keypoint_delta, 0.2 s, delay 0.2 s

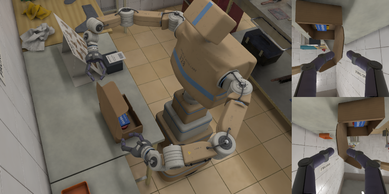R -220 1000 872, 20 47 -86, 98 -1 22, 27, tips 0 -22 146, 0 21 146. L -39 1000 512, -57 47 67, -76 0 -65, 26, tips 0 22 146, 0 -21 147. Base. Camera 1189, 4 80 60, 100 -5 0

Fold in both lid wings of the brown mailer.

R501512476498498501488499497t500504500i500496500 L488510514499501497485501491t500495500i500506500 B500500500
